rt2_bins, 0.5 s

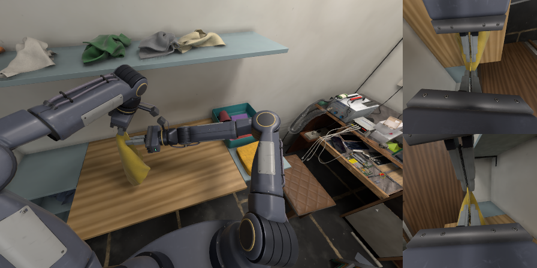R 497 151 1115, 14 99 0, 99 -14 0, 4. L 500 159 1173, 13 45 -89, -96 28 1, 2. Base. Camera 50 -22 1570, 65 -19 -73, -28 -96 0

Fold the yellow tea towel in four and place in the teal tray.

0 128 128 132 130 128 128 241 128 128 127 128 128 128 250 128 128 128
